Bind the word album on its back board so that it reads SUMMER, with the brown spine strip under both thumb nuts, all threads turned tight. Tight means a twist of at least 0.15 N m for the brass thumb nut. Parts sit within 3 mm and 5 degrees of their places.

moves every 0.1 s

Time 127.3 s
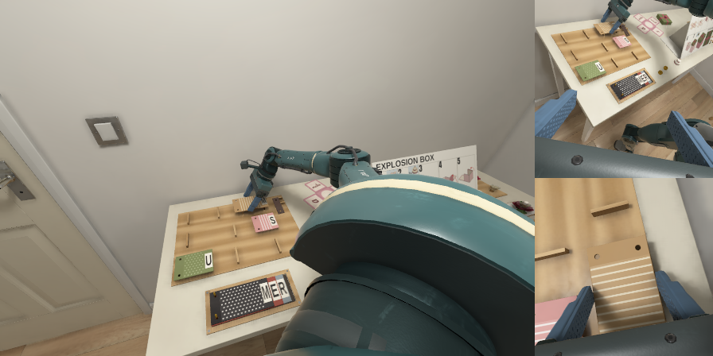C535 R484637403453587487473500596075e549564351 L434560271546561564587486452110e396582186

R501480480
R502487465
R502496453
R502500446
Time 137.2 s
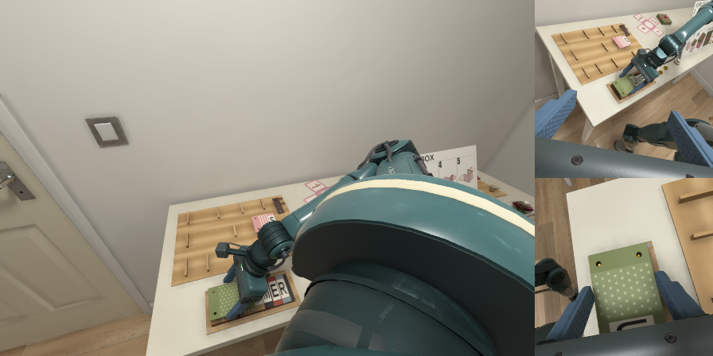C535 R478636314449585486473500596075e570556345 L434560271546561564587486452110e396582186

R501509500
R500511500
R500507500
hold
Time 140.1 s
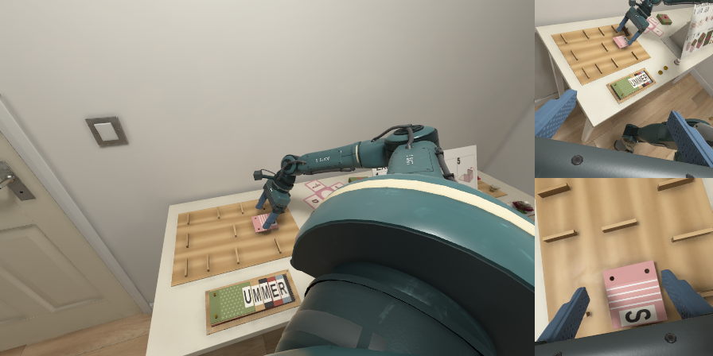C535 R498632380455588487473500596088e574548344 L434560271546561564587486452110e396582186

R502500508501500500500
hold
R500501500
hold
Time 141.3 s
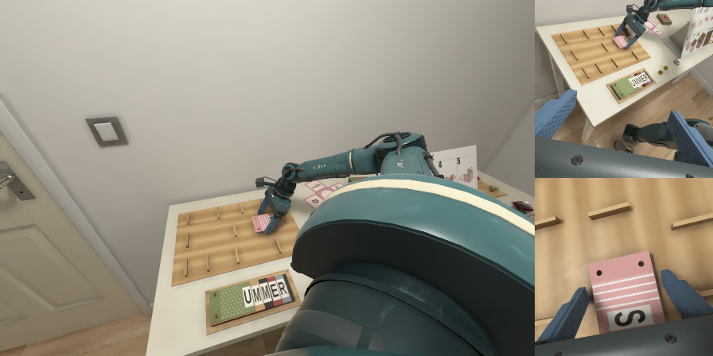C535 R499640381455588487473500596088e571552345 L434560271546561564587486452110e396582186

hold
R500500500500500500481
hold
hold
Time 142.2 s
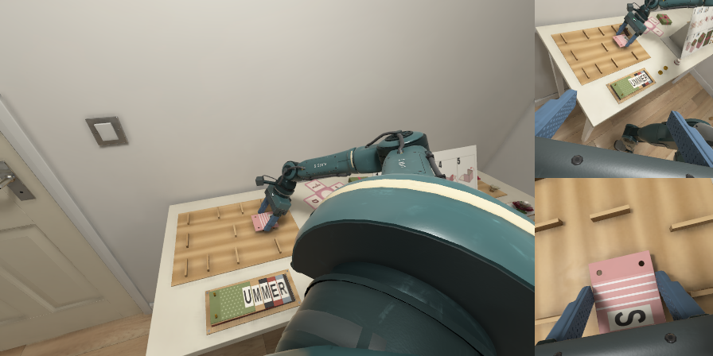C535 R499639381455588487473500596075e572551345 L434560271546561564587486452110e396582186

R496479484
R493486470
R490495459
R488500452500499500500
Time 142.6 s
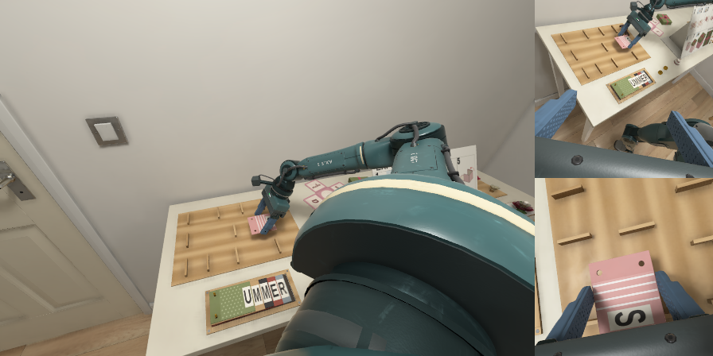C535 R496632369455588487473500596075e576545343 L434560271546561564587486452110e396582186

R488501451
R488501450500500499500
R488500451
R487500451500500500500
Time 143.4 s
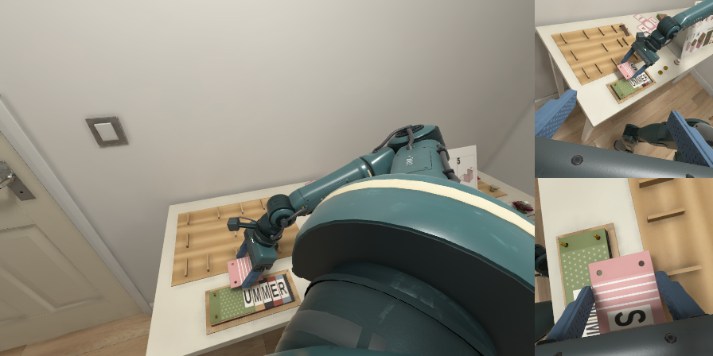C535 R485632328455588487472500596075e575548343 L434560271546561564587486452110e396582186

R490505463e486516507
R493505473
R495502483
R498502491
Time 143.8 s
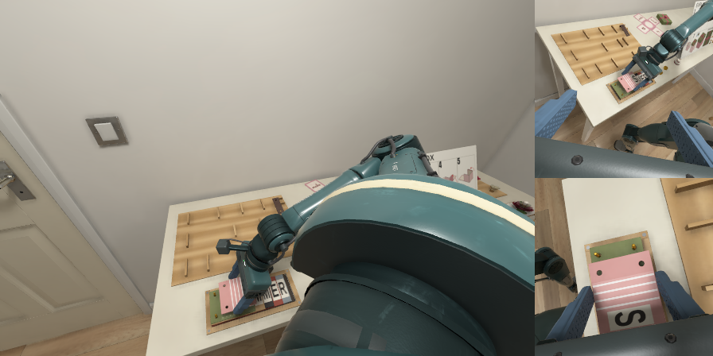C535 R482634315455588487472500596075e571554345 L434560271546561564587486452110e396582186

hold
hold
hold
R495500499501501500500
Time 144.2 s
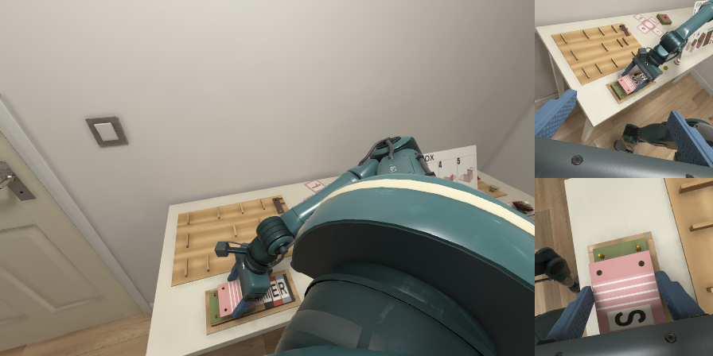C535 R481634314455588487472500596075e570555346 L434560271546561564587486452110e396582186

R489500497
R486500496
R487501497
R492503498
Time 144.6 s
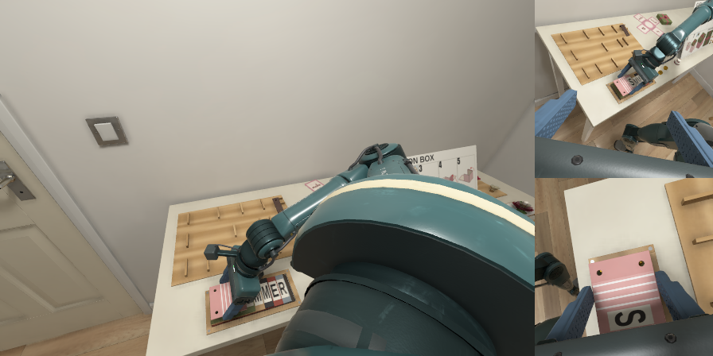C535 R476635313455589488472500596075e566559347 L434560271546561564587486452110e396582186

R497504500
R500505500
R500506500
R500507500
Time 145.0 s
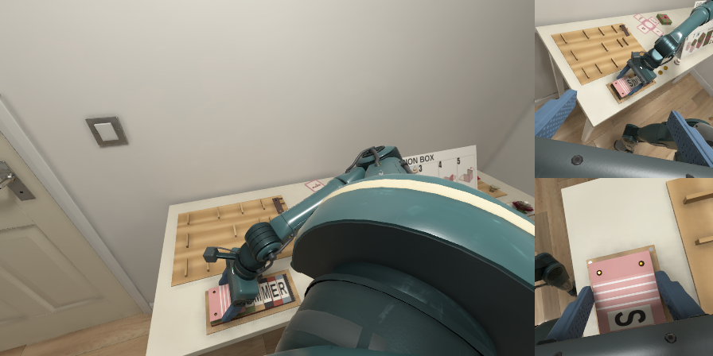C535 R475637313455589488472499596075e564561347 L434560271546561564587486452110e396582186

R500507500
R500505500
hold
hold
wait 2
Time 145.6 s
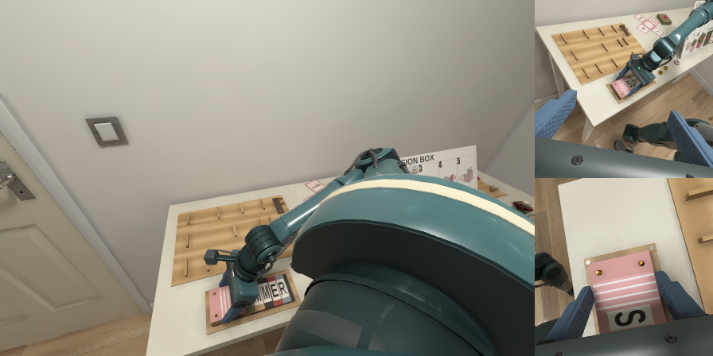C535 R475639313455589488472499596075e564562347 L434560271546561564587486452110e396582186

hold
hold
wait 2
R500500500500500500513
hold
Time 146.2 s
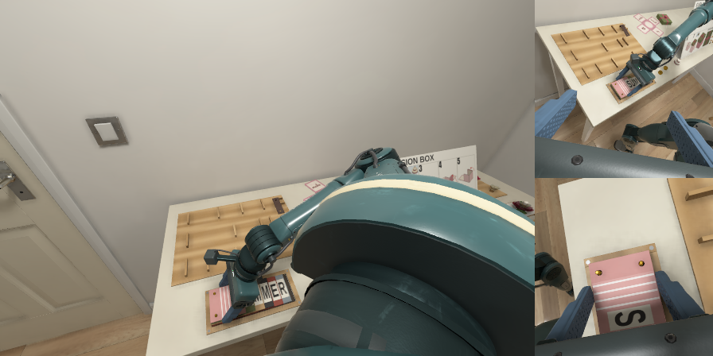C535 R475639313455589488472499596075e564562347 L434560271546561564587486452110e396582186

hold
hold
R500497500500500500496
R500490500
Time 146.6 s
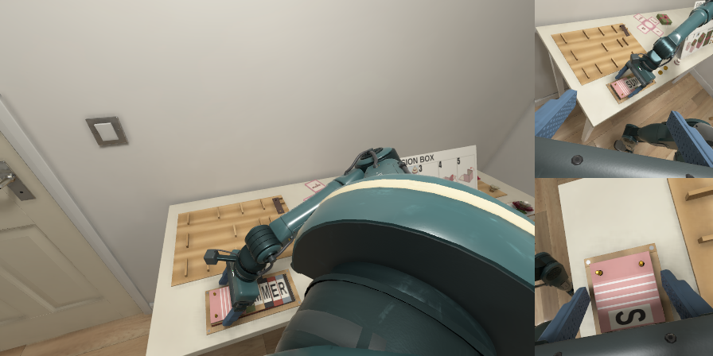C535 R475638313455589488472499596084e564561347 L434560271546561564587486452110e396582186

R501482503500502500492
R501475510500506499500
R502475522501512498496
R503485538501518497500
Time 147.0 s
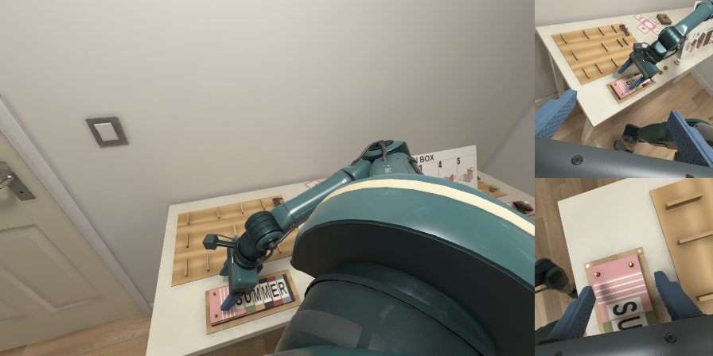C535 R476629318455589492482499598072e567556347 L434560271546561564587486452110e396582186

R504495550501522497496
R504499557502524498500
R505500558502524499497
R507500558502525500500
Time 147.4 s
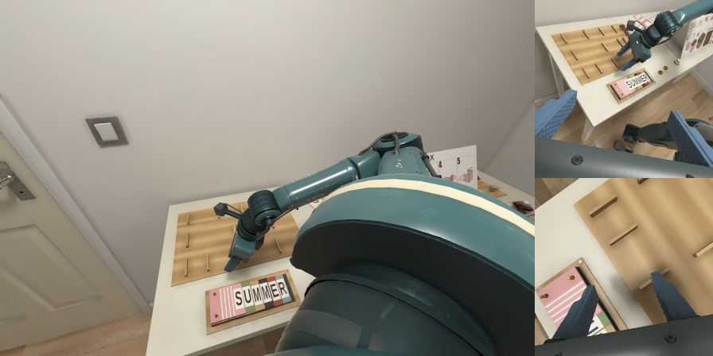C535 R477628337458591507511498599066e570552346 L434560271546561564587486452110e396582186

R510500557503525501496
R514499556503525501500
R518499556503524502497
R521499554504524504500
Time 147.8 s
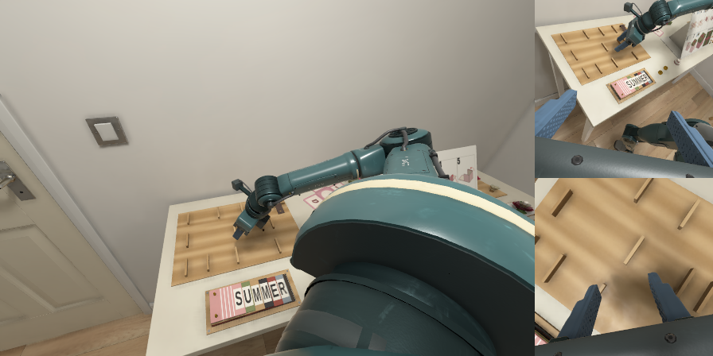C535 R483627365464589527550495586058e573549345 L434560271546561564587486452110e396582186

R526499551504524504497
R530499548504524505500
R533499548505524506496
R534499546505523507500
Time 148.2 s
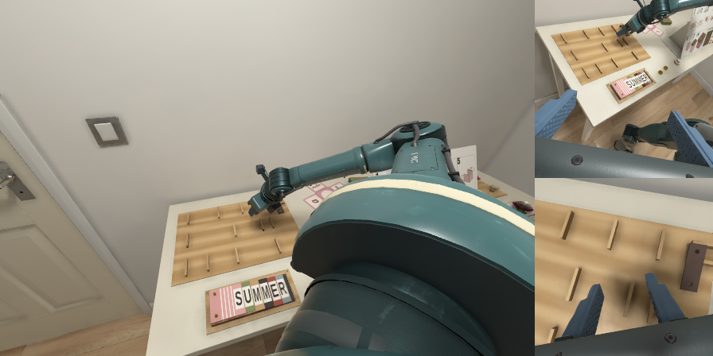C535 R494627384469585542575495566052e576545343 L434560271546561564587486452110e396582186

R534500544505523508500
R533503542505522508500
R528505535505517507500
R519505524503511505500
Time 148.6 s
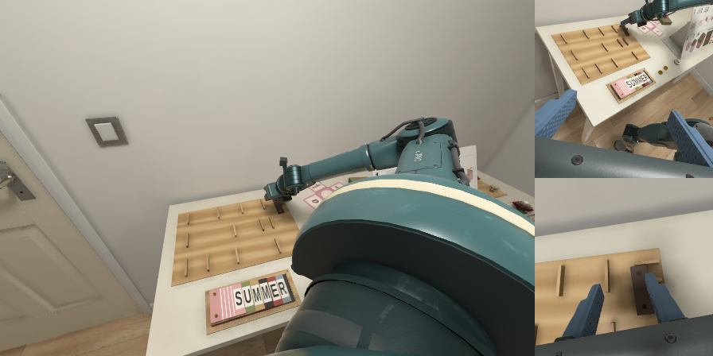C535 R510628404476578558593501537051e578543342 L434560271546561564587486452110e396582186

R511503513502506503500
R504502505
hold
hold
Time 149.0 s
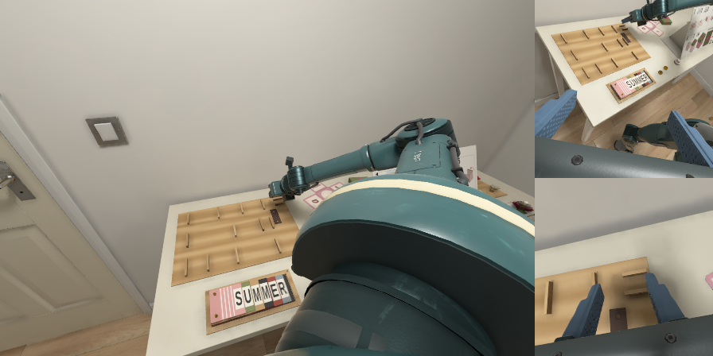C535 R513629407477576561595503532051e578544342 L434560271546561564587486452110e396582186

hold
hold
R499500498498495497503
R499500496497489494511
R498501493495481491500
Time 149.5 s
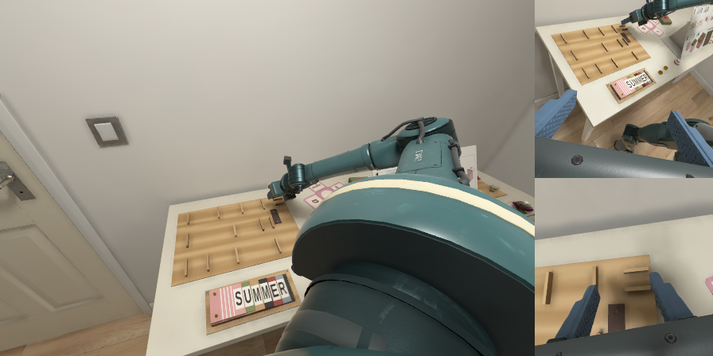C535 R513629406476579556591498542062e578543341 L434560271546561564587486452110e396582186

R498502489494474488512
R497502488493470488500
R497503487493468489500
R497503487494466490513
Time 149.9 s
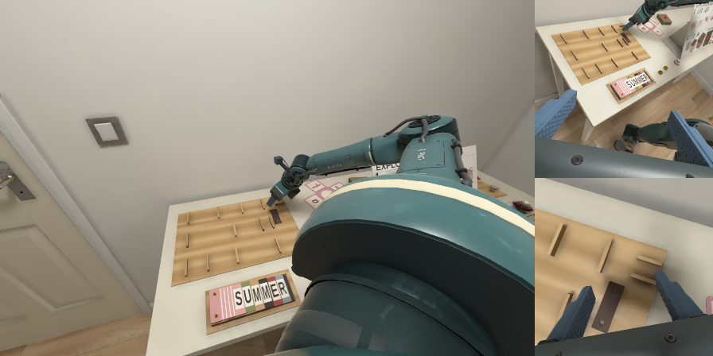C535 R512630401470589536564491577078e578542341 L434560271546561564587486452110e396582186

R497503486494465492500
R497503486494463494506
R496504486494461496500
R496504487495461498500
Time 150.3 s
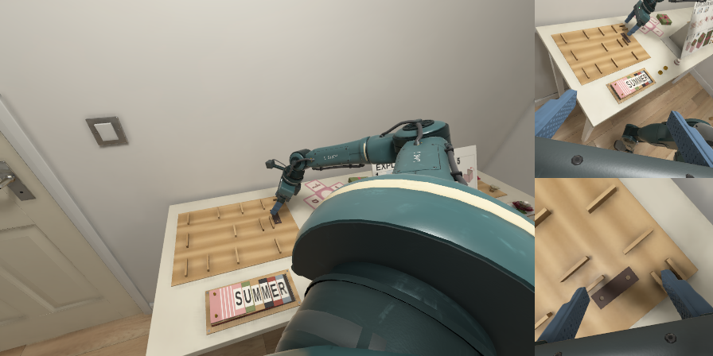C535 R510631396465593510514495599088e577545343 L434560271546561564587486452110e396582186

R498504488496463500500
R499505489496469502500
R498505492498480502500
R499505494499490501500
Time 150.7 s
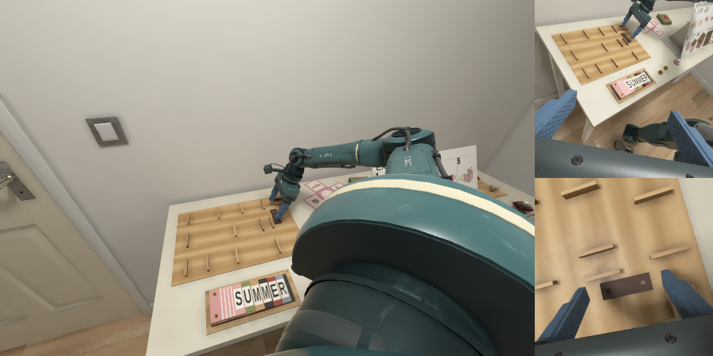C535 R510633392464593492478499598088e573549344 L434560271546561564587486452110e396582186

hold
hold
hold
R501507501
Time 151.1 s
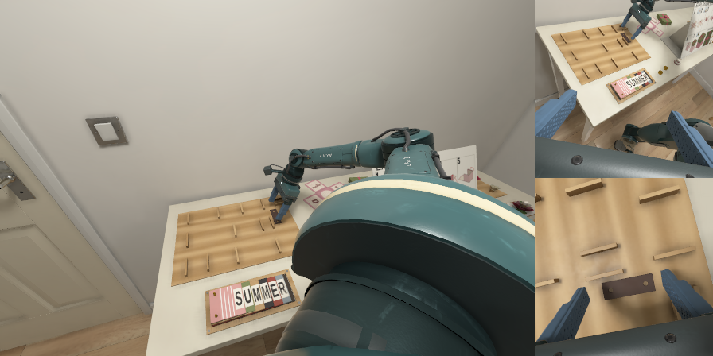C535 R510634391464593491475500597088e573550344 L434560271546561564587486452110e396582186

R501514502
R501519501500501500500
R500520501
R500514501
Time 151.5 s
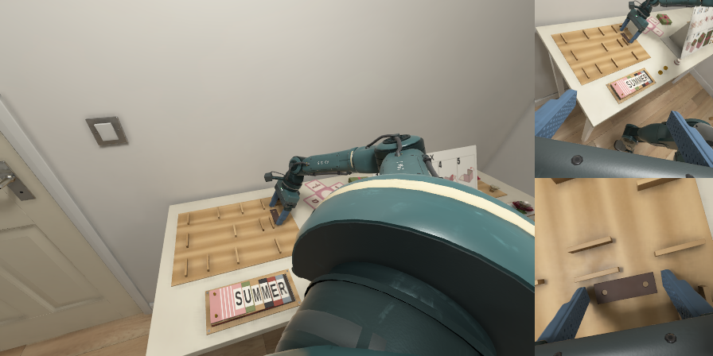C535 R510642391464593491476500597088e571553345 L434560271546561564587486452110e396582186

R500507500
hold
hold
hold
R500502500499500499481
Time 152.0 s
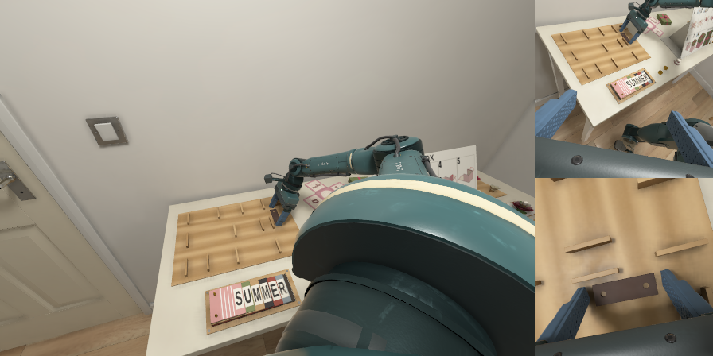C535 R510643392463593492476499597088e571554345 L434560271546561564587486452110e396582186

hold
hold
R501502498499500500500
R501502498
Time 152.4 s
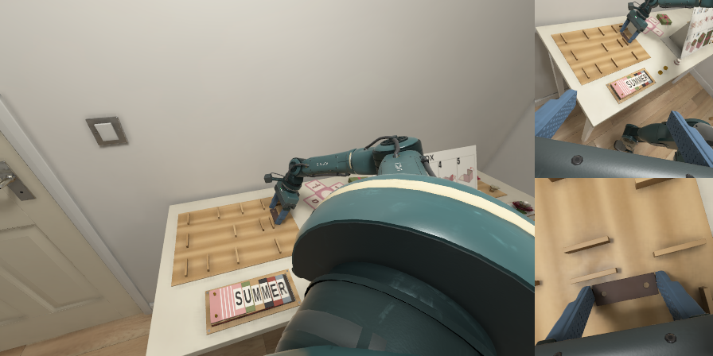C535 R510643392464593492476499597076e570554345 L434560271546561564587486452110e396582186

hold
R501499498499500499490
R501493498
R499483498
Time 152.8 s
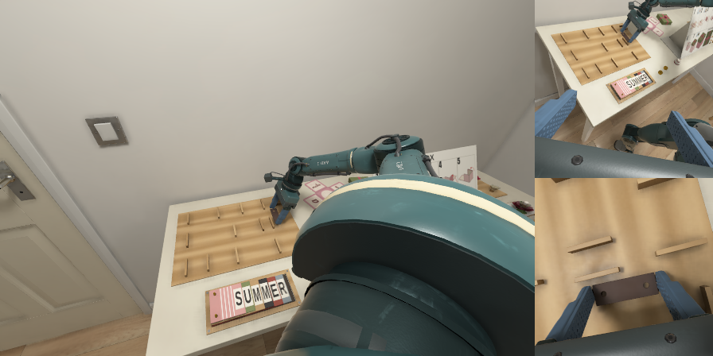C535 R510641391464593491476500597076e571553345 L434560271546561564587486452110e396582186

R498473497
R495474487
R490484474500499500500
R484494463
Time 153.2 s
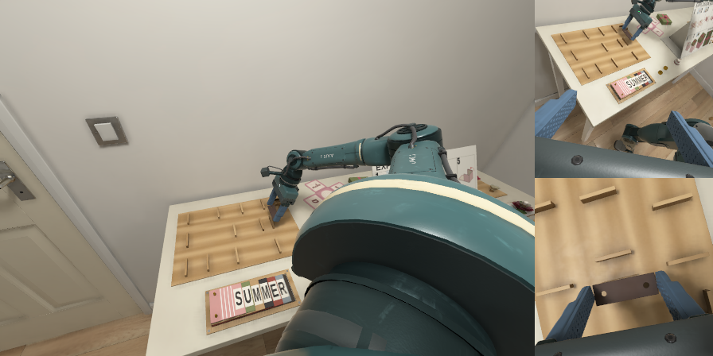C535 R507632384464593491476500597075e575547344 L434560271546561564587486452110e396582186

R481499457500499500500
R480500454
R480500453
R480500453500499500500
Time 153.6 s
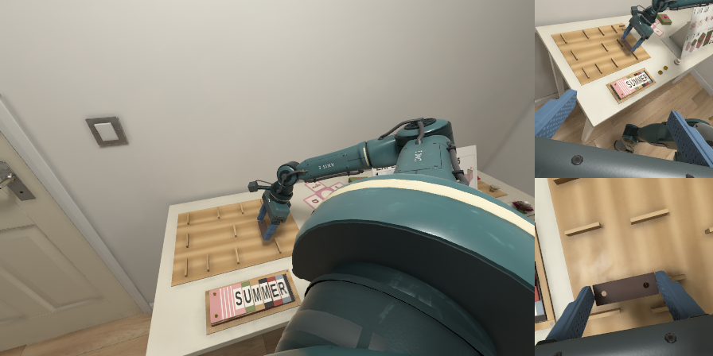C535 R498632364464593491475500597075e577544342 L434560271546561564587486452110e396582186

R480500454
R480500453500499500500
R480500454
R480500454
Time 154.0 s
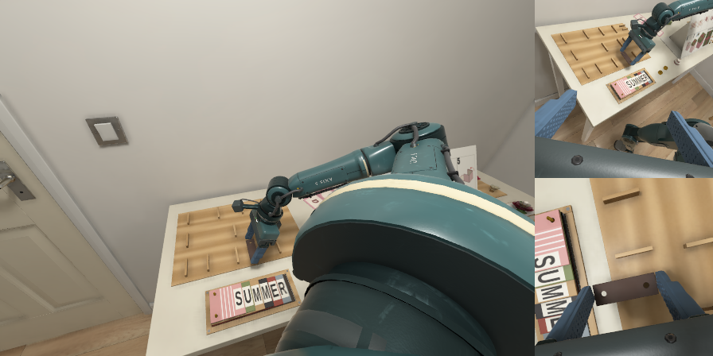C535 R489632344464593491473499596075e576546343 L434560271546561564587486452110e396582186

R480501454500499500500
R480501455
R481501457
R482502460
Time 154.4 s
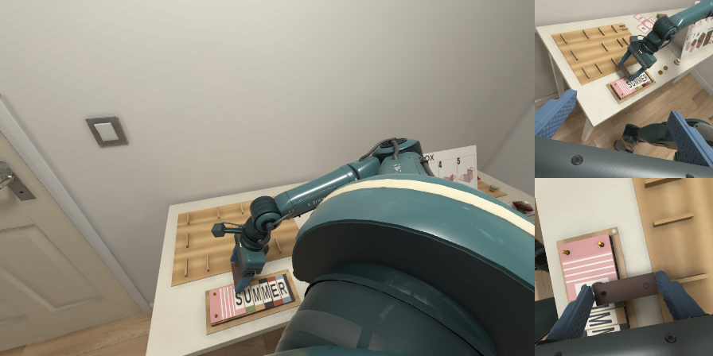C535 R481632327464593490472499596075e571555345 L434560271546561564587486452110e396582186

R483504462e479526505
R486505469
R491503479
R495502488
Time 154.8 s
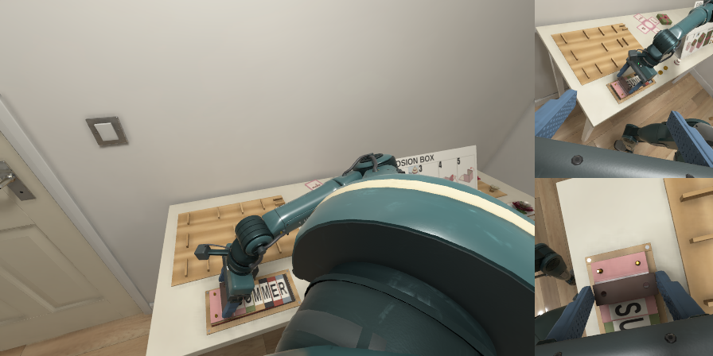C535 R475634313464593490472500596075e563565346 L434560271546561564587486452110e396582186

R498501495
hold
hold
R495500499
R489500497
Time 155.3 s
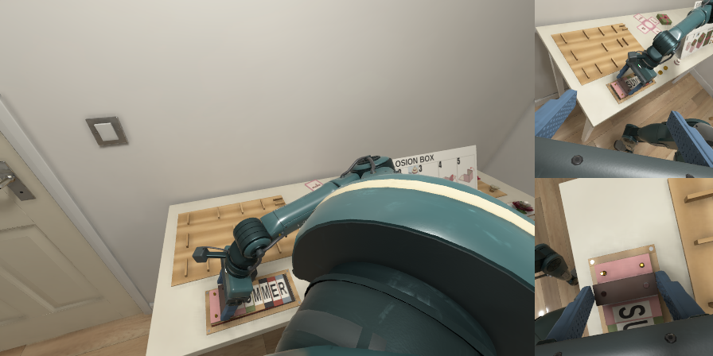C535 R474634312464593490472500596075e561567346 L434560271546561564587486452110e396582186

R486500496
R488501497
R492502498
R496503499
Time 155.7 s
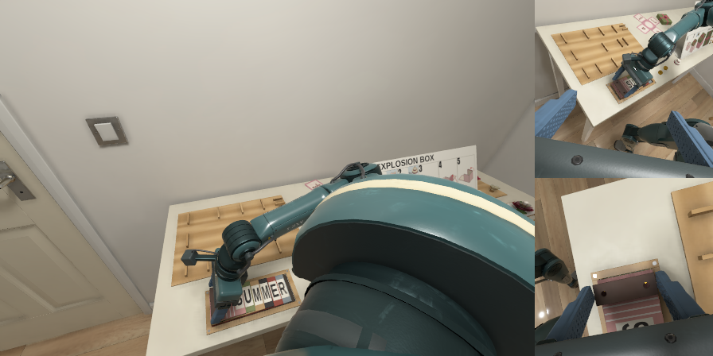C535 R469635311464593490472500596075e557571347 L434560271546561564587486452110e396582186

R499505500
R500506500
R500507500
R500507500
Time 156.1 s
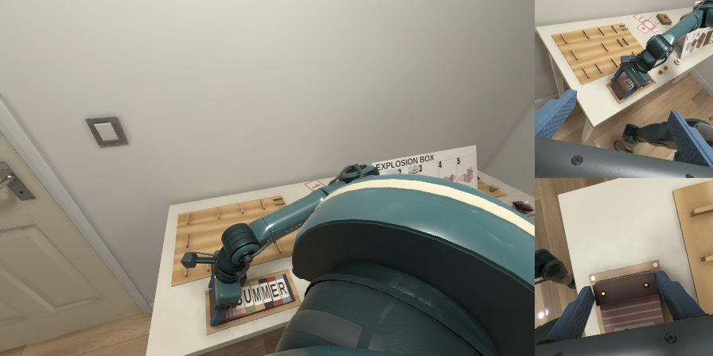C535 R469637311464593490472500596075e556572346 L434560271546561564587486452110e396582186

R500505500
hold
hold
hold
R501500500500501500513
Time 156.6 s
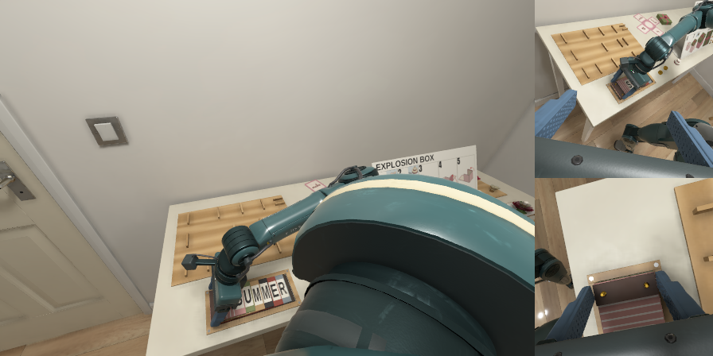C535 R469638311464593490472500596075e556573346 L434560271546561564587486452110e396582186

hold
R500500500
hold
R500498500
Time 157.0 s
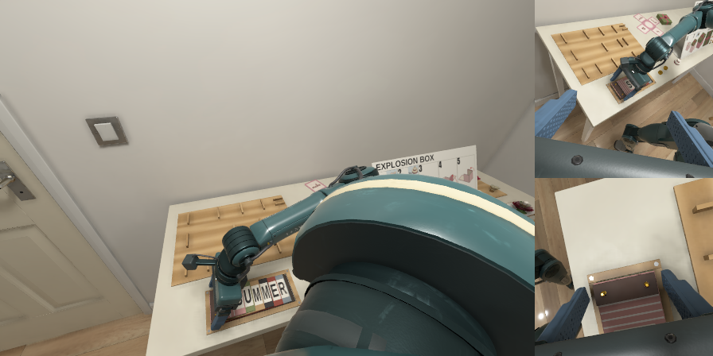C535 R469638311464593490473500596088e556573346 L434560271546561564587486452110e396582186

R500494500
R500486500500500500495
R500477500
R500471500500499500471
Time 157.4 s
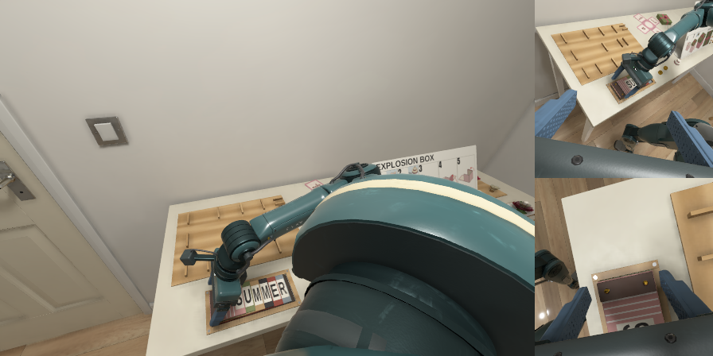C535 R469633311464593490473500596083e557571347 L434560271546561564587486452110e396582186

R501470500
R501474500500500500475
R500483499
R500491500
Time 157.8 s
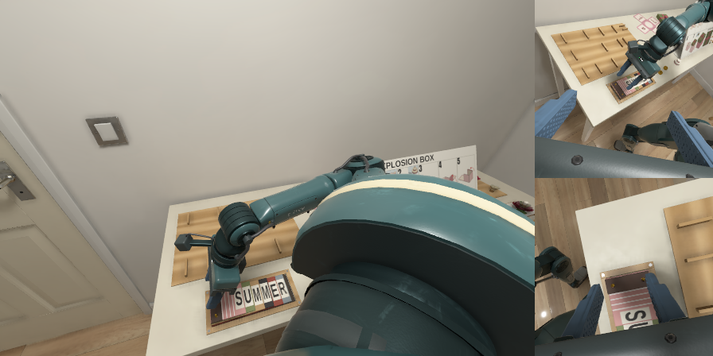C535 R469622311464593490473500596050e557567348 L434560271546561564587486452110e396582186

R500497500
hold
hold
B499501496
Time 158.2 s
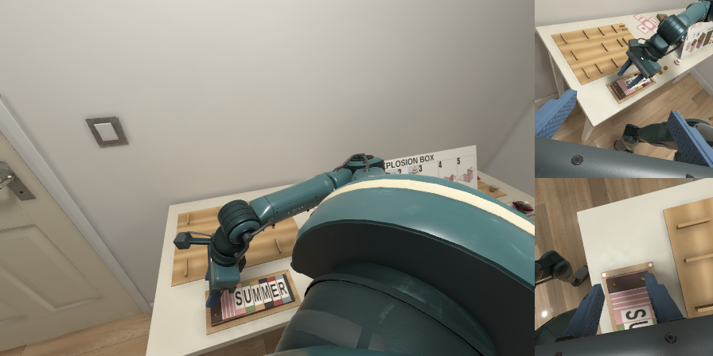C535 R469621311464593490473500596050e557567348 L434560271546561564587486452110e396582186

B497505483
B493511465
B490516449
B489519439
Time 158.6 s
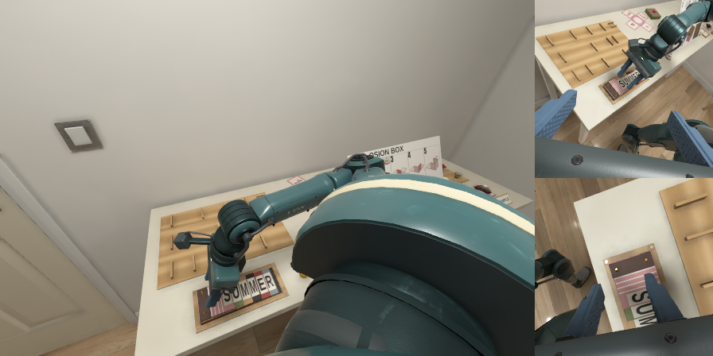C536 R463622306464593490475500597050e549568344 L428561267547561563586486450110e389583181

B488519436
B489518439
B490516447
B493512461
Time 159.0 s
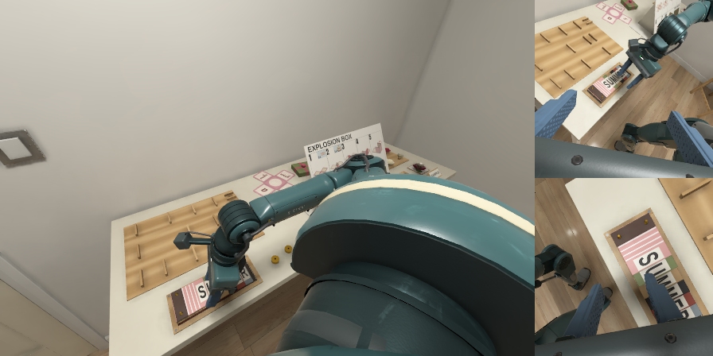C535 R469621308464593490473500596050e555567347 L434561268546561564586486451110e396583183

B496506480
hold
hold
hold
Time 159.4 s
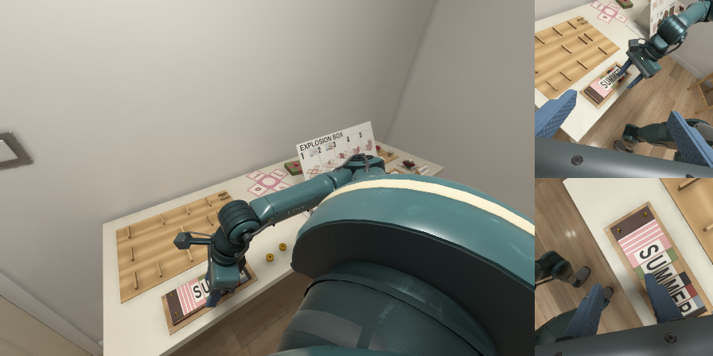C536 R468621308464593489472500596050e555567346 L434561268545561565587486453110e396583183

hold
R501500501500499500500
R504500504502496499500
R509500510504491498500
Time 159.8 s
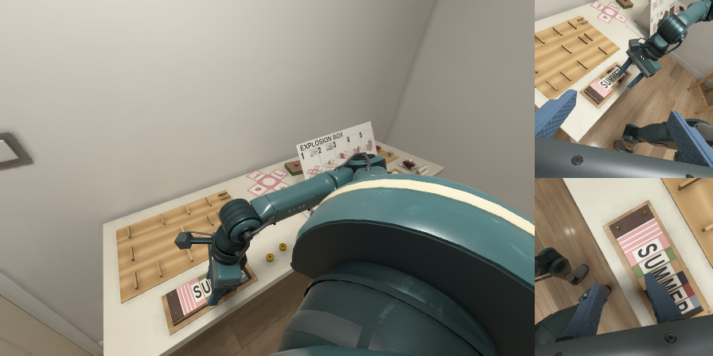C535 R469621310465593490468498595050e556566347 L434561268545561565587486453110e396583183

R518501518508482497500
R527501527511474495500
R532501532512469494500
R534501534511466493500
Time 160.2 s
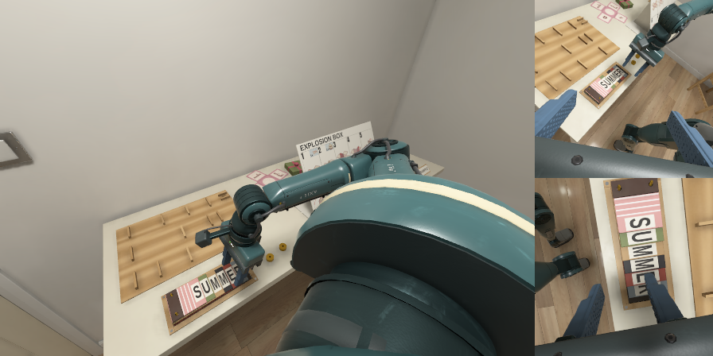C535 R479622320474596493439489578050e564557346 L434561268545561565587486453110e396583183

R534501534510464492500
R534502535510463492500
R533508534508463492500
R532515533507463491500
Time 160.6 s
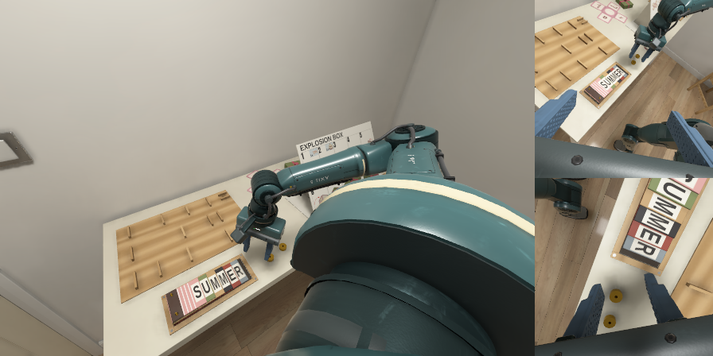C535 R496623338490599497405491530050e573547343 L433559271547561564586486451110e394581186

R527522528506465492500
R522526523504469492500
R515522515502480495500
R508515508501491498500
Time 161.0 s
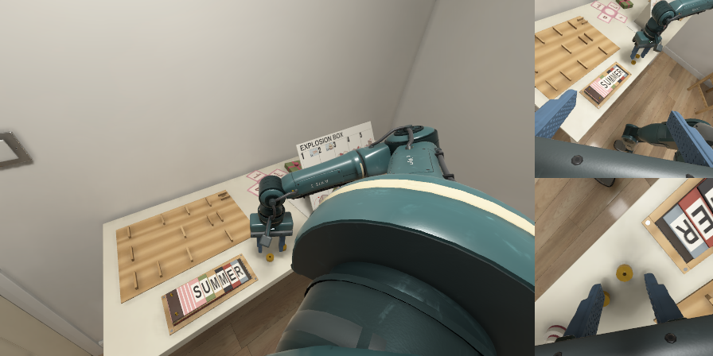C535 R504634345500600499400500491050e573549342 L434561268545561565587486453110e396583183

R503508504
hold
hold
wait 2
R499502499500499500497
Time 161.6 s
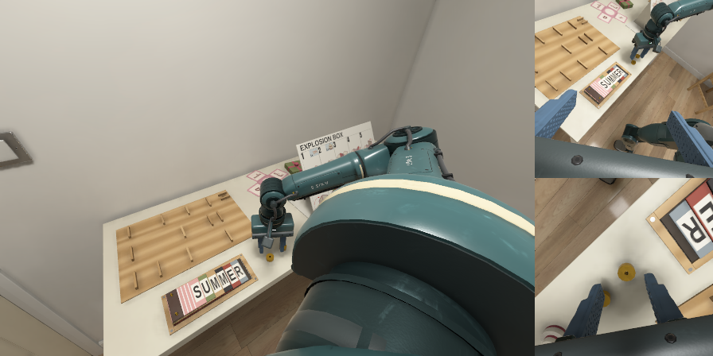C535 R504635346500600500400500490050e573549342 L434561268545561565587486453110e396583183

R498506498500497500492
R498512497500496500500
R498516498500496500496
R498517499
